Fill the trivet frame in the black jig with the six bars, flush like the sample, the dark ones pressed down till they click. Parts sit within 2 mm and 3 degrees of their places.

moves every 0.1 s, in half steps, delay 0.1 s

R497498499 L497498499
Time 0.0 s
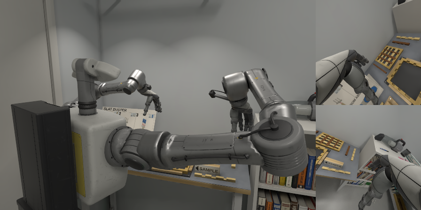C512 R582574468500600500565500576104t509490633i525612635m507613635r489613631e567547366 L493576571500600500435500424104t509510633i525388635m506387635r489387631e397549588

R497492499 L497494499
R497480499e504486504 L497480499e502484499
R496464497e504470503 L497464499e500468500
R496448497e504460504 L496448500e502456499
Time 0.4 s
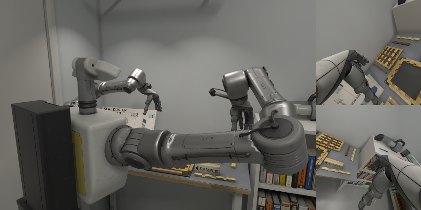C512 R583571469500600500565500576104t509490633i525612635m507613635r489613631e567547366 L493574571500600500435500424104t509510633i525388635m506387635r489387631e397548587

R496446497e506464508 L496448500e502456499
R497452499e506468508 L496454500e502460499
R497464499e505470506 L497464499e503466501
R497464499e504466504 L497462499e503464501
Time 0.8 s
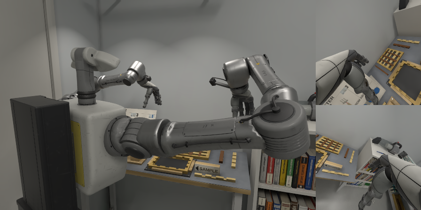C512 R582561468500600500565500576104t509490633i525612635m507613635r489613631e567538366 L493564571500600500435500424104t509510633i525388635m506387635r489387631e397539587

R497458499e504462504 L497458499e503460501
R497460499e503460501 L497462499e501462502
R496476497e502470499 L496476500e501474502
Re503492501
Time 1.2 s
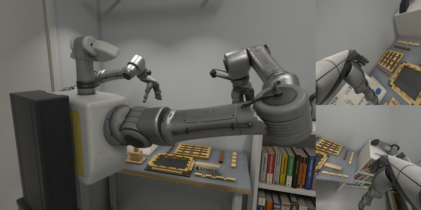C512 R582554468500600500565500576104t509490633i525612635m507613635r489613631e567529366 L493556571500600500435500424104t509510633i525388635m506387635r489387631e397530587

R497498499
hold
hold
hold
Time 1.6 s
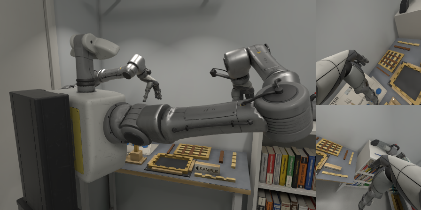C512 R583554469500600500565501576104t509490633i525612635m507613635r489613631e567528366 L493556571500600500435500424104t509510633i525388635m506387635r489387631e397529588

B504502500
L497498499 B514507500
B527514500
B538520501
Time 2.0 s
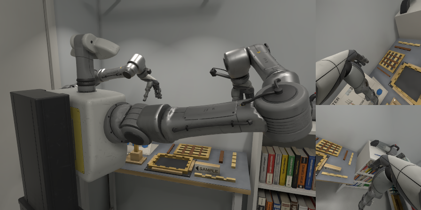C512 R583553471500600500565500576104t509490633i525612635m507613635r489613631e568528368 L494555573500600501435500424104t509510633i525388635m506387635r489387631e398529590

B545523501
B547524501
B544523500
R495496489 B536519500
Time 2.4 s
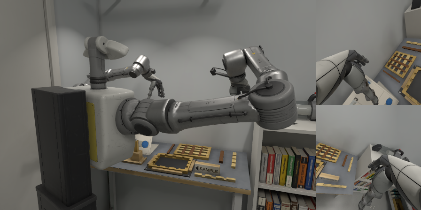C512 R588554491500600499565501576104t509490633i525612635m507613635r489613631e573529388 L498557593500600500435499424104t509510633i525388635m506387635r489387631e402530608

B524512500
hold
hold
hold
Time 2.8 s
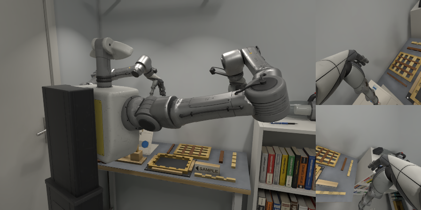C512 R590554502500600499565501576104t509490633i525612635m507613635r489613631e575527398 L500557604500600499435499424104t509510633i525388635m506387635r489387631e405529620

hold
hold
hold
hold
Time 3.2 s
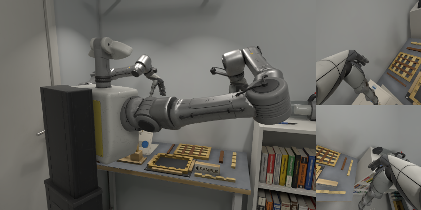C512 R590554501500600500565500576104t509490633i525612635m507613635r489613631e575528399 L501556603500600500435500424104t509510633i525388635m506387635r489387631e405529620

hold
hold
hold
hold
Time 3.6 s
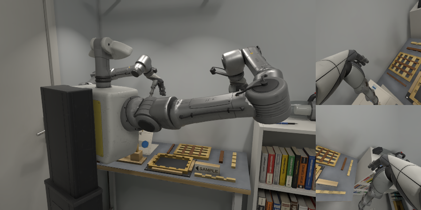C512 R590553501500600500565500576104t509490633i525612635m507613635r489613631e575528399 L501556603500600500435500424104t509510633i525388635m506387635r489387631e405529620

Ri499500500m500498500
Ri497500500m499479498r500489501
Ri494500500m498453484r499455493
Ri493500500m500441458r499436468
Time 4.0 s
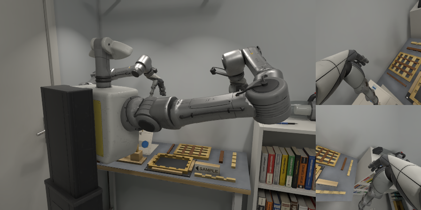C512 R590554501500600500565500576100t509490633i523612635m506600635r489607632e575528399 L501556603500600500435500424104t509510633i525388635m506387635r489387631e405529620

Rm501457454r500445443
Ri497500500m502481466r501474448
Rr501494475
Rm500499493r501499493
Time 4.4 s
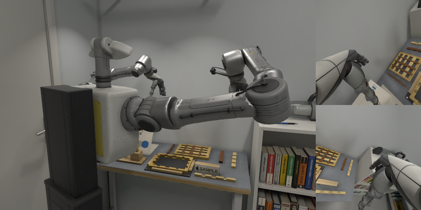C512 R590554501500600500565500576073t509490633i517611635m506547586r488543576e575528399 L501556603500600500435500424104t509510633i525388635m506387635r489387631e405529620

Rt501502501i500497501m500500495r501501497
R496504497t501506501i500493501 L496486497
R495512498500498500500i500492501r500501498 L496466497
R496518500500496500500t501503500 L496436497
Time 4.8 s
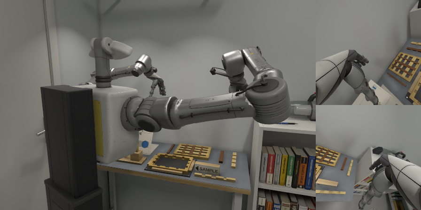C512 R590554501500600500565500576068t509493634i516606636m506547581r490544571e575528398 L501555603500600500435500424104t509510633i525388635m506387635r489387631e405529620

R497520499502496499500i500496500 L496408500
R497526499502494499500i500496500 L497390499
R497532499502494499500i500496500 L496388497e505426479
R496540502502494499500t499494499i500496500 L496410497e500430478
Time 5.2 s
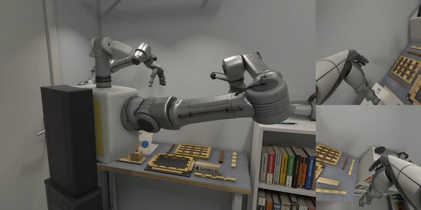C512 R590560501500600500562500579062t510496634i516600636m507547581r489543571e574528397 L501536603500600500435500424104t509510633i525388635m506387635r489387631e407520618

R496544502502492499500i500496500 L496444500e499456485
R497548504500492500500i500496500 L496476502
R499550503500492500500i500496500 L497492504
R497552504502492499500i500496500
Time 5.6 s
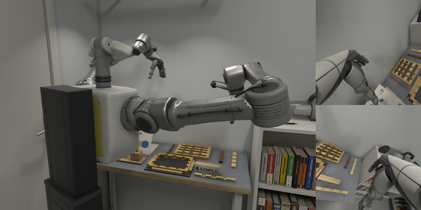C512 R590569502500600500558500582065t509490633i517596636m507547581r489543571e573529395 L500526603500600500435500424104t509510633i525388635m506387635r489387631e407510615

R496552502501492497500i500496500
R496552502501494497500i500496500
R496554502500494500500i500496500
R498554501500494500500i500495500
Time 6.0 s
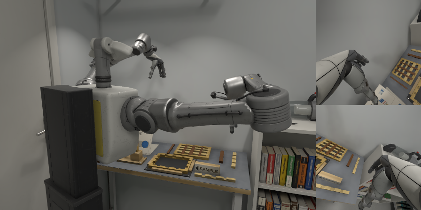C512 R590579503501600501554499584063t509490633i517591636m507547581r489543571e573533394 L501526603500600500435500424104t509510633i525388635m506387635r489387631e407510615

R498554501502492499500i500495500
R496554502502492499500i500495500
R496554502502494499500i500495500 L495498498
R496554502502494499500i500495500
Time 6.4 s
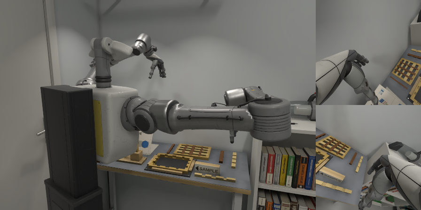C512 R590591503501600501549499587060t509490633i517585636m507547581r489543571e574539394 L501526603500600500435500424104t509510633i525388635m506387635r489387631e407510615

R497554504502494499500i500495500
R499554503500494500500i500495500
R499552503500494500500i500495500
R496554502502494499500i499495500
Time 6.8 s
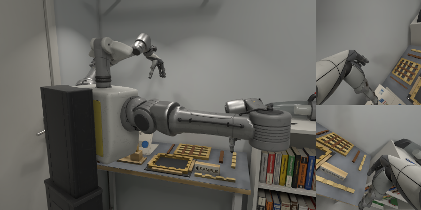C512 R590604504501600502545498589057t509490633i517579636m507547580r489543571e575547394 L500526603500600500435500424104t509510633i525388635m506387635r489387631e407510615

R496554502501492497500i499494500
R496554502501492497500i500494500
R497552504500492500500i500494499
R499552503500494500500i500494499
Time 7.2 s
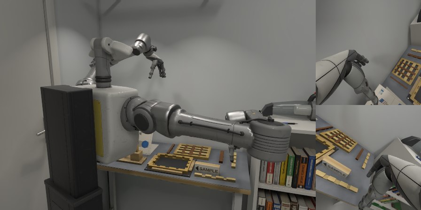C512 R590615505501600502540497592054t509490633i516572636m507547580r489543571e575554394 L500526603500600500435500424104t509510633i525388635m506387635r489387631e407510615

R499552503502494499500i500495500
R496550502502494499500
R496548502502492499500i500496500
R496544502i501495500
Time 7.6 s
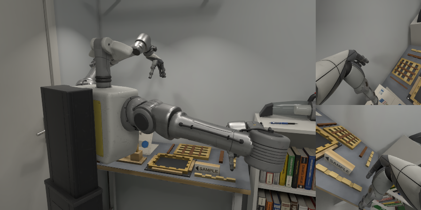C512 R590626506501600503536497593051t509490633i517567636m507547580r489543571e575562395 L500526603500600500435500424104t509510633i525388635m506387635r489387631e407510615

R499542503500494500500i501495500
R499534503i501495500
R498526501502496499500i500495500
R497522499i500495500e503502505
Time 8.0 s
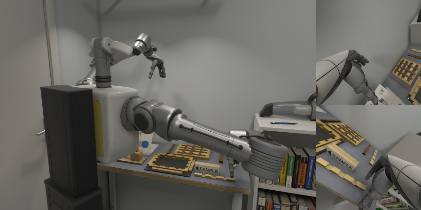C512 R590635506501600503532497595048t509490633i518561636m507547580r489543571e574568396 L500526603500600500435500424104t509510633i525388635m506387635r489387631e407510615

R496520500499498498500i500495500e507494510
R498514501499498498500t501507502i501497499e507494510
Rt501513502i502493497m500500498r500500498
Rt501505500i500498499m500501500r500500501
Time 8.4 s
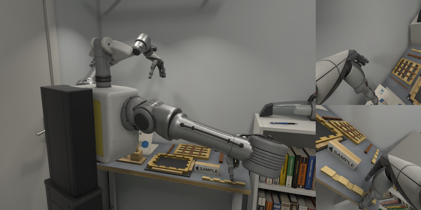C512 R590639506501600503531496595042t509493634i518555635m507547580r489543571e575568397 L500526603500600500435500424104t509510633i525388635m506387635r489387631e407510615

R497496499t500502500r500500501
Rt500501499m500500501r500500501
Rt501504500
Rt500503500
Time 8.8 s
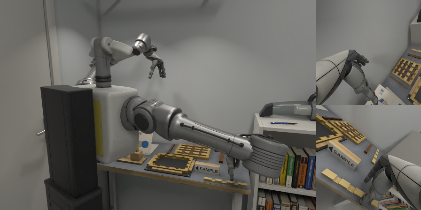C512 R590639506501600503531496595033t510499634i519550634m507547580r489543572e575567397 L500526603500600500435500424104t509510633i525388635m506387635r489387631e407510615

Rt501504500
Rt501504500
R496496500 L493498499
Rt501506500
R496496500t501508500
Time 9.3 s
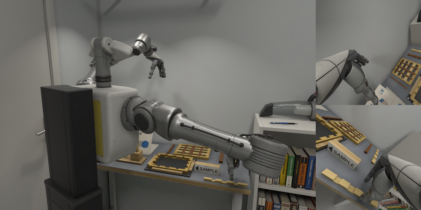C512 R590639506501600503531496595027t511505634i519550634m507547580r489543571e575567397 L500526603500600500435500424104t509510633i525388635m506387635r489387631e406510615

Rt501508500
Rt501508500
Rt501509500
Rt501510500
